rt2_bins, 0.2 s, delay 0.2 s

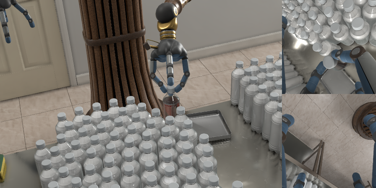R 456 -585 327, 0 0 -100, 0 100 0, 195, tips 0 -110 179, 109 0 179, 0 109 179, -109 0 179. L 1059 -49 238, 63 -21 -75, -31 -95 0, 23, tips 0 21 178, 122 0 174, -1 -21 178, -120 0 175. Camera 2394 -497 1144, -81 20 -55, 29 95 -8

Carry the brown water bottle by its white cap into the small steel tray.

0 128 128 128 128 128 128 0 128 128 128 128 128 128 128 128 128 128 128 128 125 163 128 128 128 128 245 128 128 128 127 128 128 128 128 128 128 128 128
